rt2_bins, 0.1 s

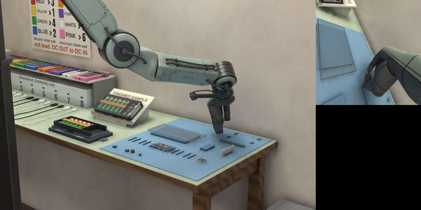R 501 449 23, 10 7 -99, -28 96 3, 0, tips 22 42 129, 24 69 131, 8 53 85, -13 49 75. Camera 739 -1201 596, -25 93 -28, 96 26 0

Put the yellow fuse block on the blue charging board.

0 115 119 133 128 128 142 255 128 129 128 129 127 127 128 128 127 128 128 128
